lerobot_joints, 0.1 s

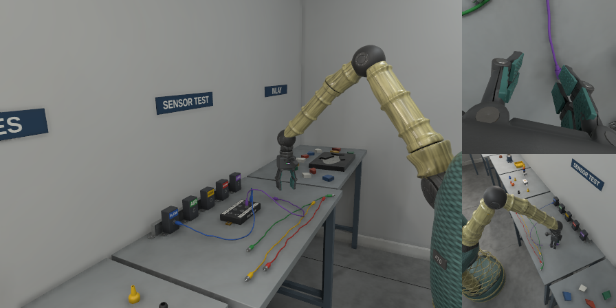R joints 159 26 -36 105 -10 -42 41, 549 -687 77, 1 0 -100, 97 23 1, 56. Torso joints 531. Base. Camera 666 799 590, 9 -97 -23, -100 -9 -4
{"j1.pos": 158.8, "j2.pos": 26.5, "j3.pos": -36.2, "j4.pos": 104.5, "j5.pos": -10.1, "j6.pos": -42.5, "j7.pos": 40.7, "grip.pos": 50, "t1.pos": 531.4, "forward.pos": 0.0, "left.pos": 0.0, "turn_left.pos": 0.0}

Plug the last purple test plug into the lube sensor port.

{"j1.pos": 159.3, "j2.pos": 28.0, "j3.pos": -34.3, "j4.pos": 103.6, "j5.pos": -14.0, "j6.pos": -43.5, "j7.pos": 35.8, "grip.pos": 50, "t1.pos": 530.8, "forward.pos": 0.0, "left.pos": 0.0, "turn_left.pos": 0.0}
